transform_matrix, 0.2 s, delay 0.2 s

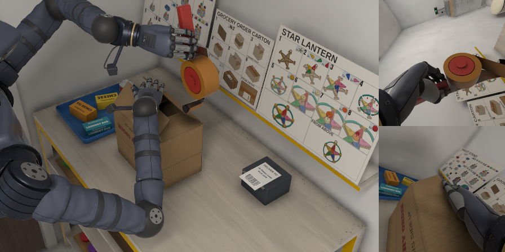R 524 135 1039, 20 37 -91, 43 80 42, 27, tips 55 104 74, 26 139 103, 5 154 101, -17 145 97, -40 123 85. L 569 -73 1357, 94 3 -34, -10 98 -18, 16, tips 16 -29 124, 23 -60 125, 4 -60 124, -12 -59 122, -27 -58 109. Base. Camera 28 -1054 1993, 38 69 -62, 88 -48 0
right matrix: -0.878 0.435 0.202 0.524 0.479 0.797 0.367 0.135 -0.001 0.419 -0.908 1.039; gripper: 0.027; thumb: 0.055 0.104 0.074; index: 0.026 0.139 0.103; middle: 0.005 0.154 0.101; ring: -0.017 0.145 0.097; little: -0.040 0.123 0.085
left matrix: -0.328 -0.100 0.939 0.569 -0.202 0.979 0.034 -0.073 -0.923 -0.178 -0.341 1.357; gripper: 0.016; thumb: 0.016 -0.029 0.124; index: 0.023 -0.060 0.125; middle: 0.004 -0.060 0.124; ring: -0.012 -0.059 0.122; little: -0.027 -0.058 0.109
base: 0.000 0.000 0.000

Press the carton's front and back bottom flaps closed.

right matrix: -0.877 0.451 0.166 0.502 0.481 0.822 0.303 0.129 0.000 0.346 -0.938 0.997; gripper: 0.028; thumb: 0.056 0.105 0.074; index: 0.027 0.144 0.097; middle: 0.004 0.153 0.102
left matrix: -0.326 -0.100 0.940 0.568 -0.205 0.978 0.033 -0.074 -0.923 -0.182 -0.340 1.358; gripper: 0.001; thumb: 0.020 -0.069 0.105; index: 0.020 -0.037 0.115; middle: 0.005 -0.051 0.120; ring: -0.012 -0.054 0.120; little: -0.026 -0.055 0.108
